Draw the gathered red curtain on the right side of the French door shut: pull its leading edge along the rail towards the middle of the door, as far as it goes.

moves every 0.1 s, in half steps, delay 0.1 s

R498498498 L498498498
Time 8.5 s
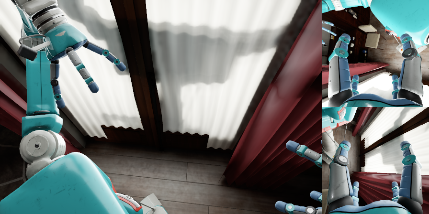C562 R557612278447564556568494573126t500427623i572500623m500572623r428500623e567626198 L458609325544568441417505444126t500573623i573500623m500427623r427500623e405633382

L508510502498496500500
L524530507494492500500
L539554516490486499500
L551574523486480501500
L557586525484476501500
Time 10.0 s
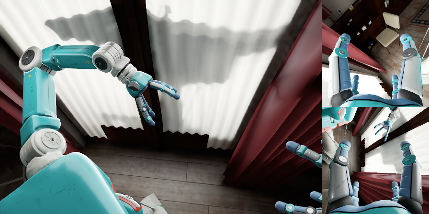C562 R557613278447564556568494573126t500427623i572500623m500572623r428500623e568627197 L495672343574547451459474413126t500573623i573500623m500427623r427500623e388666384

L551590527484476499500
R498496500 L553590527484476501500
L555590525484476501500
L557588523484476501500
L559586523484476501500
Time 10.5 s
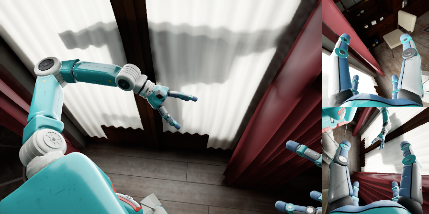C562 R557612278447564556568494573126t500427623i572500623m500572623r428500623e567626198 L509695350582541461477461411126t500573623i573500623m500427623r427500623e393678384

L563582524484476501500
L567580522484476501500
L573576518484476501500
L579570516484476499500
L585562513484476499500
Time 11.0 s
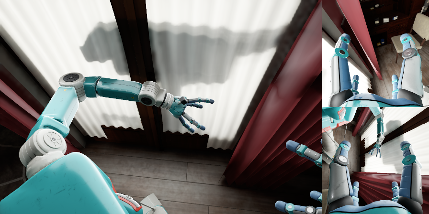C562 R557612278447564556568494573126t500427623i572500623m500572623r428500623e567626198 L528717356589537474497447415126t500573623i573500623m500427623r427500623e407696380

L592554509484476501500
L592536503486476501500
L586522501488478501500
L568510498490484499500
L550502497492488500500
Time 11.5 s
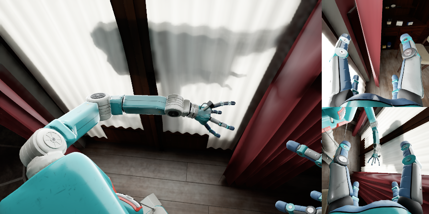C562 R557613278447564556568494573126t500427623i572500623m500572623r428500623e567626198 L554729358593534488515435425126t500573623i573500623m500427623r427500623e432713365

L528498496
L510496497498496500500
hold
hold
hold
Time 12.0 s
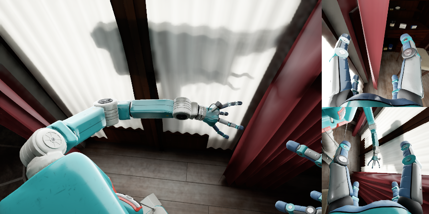C562 R557612278447564556568494573126t500427623i572500623m500572623r428500623e567627198 L558729357594534491517433427126t500573623i573500623m500427623r427500623e436714362

hold
hold
L498494500
hold
hold
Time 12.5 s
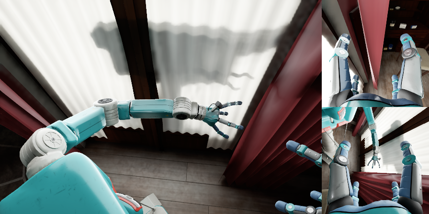C562 R557613278447564556568494573126t500427623i572500623m500572623r428500623e567627198 L558729358594534491517433427126t500573623i573500623m500427623r427500623e436714363

L498496498
hold
L504498498t500495500i495500500m500505500r505500500
L526498493
L553498491500502500500t500495500i495500500m500505500r505500500
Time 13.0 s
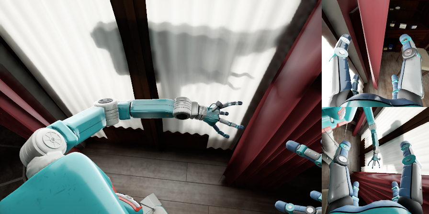C562 R557612278447564556568494573126t500427623i572500623m500572623r428500623e567627198 L560729357594534491517433427124t500569623i569500623m500431623r431500623e438713362

L569498488t500496500i496500500m500504500r504500500
L571496490i496500500m500504500r504500500
L561496491t500497500i496500500m500504500r504500500
L546496495t500497500i496500500m500504500r504500500
L532496496i496500500m500504500r504500500
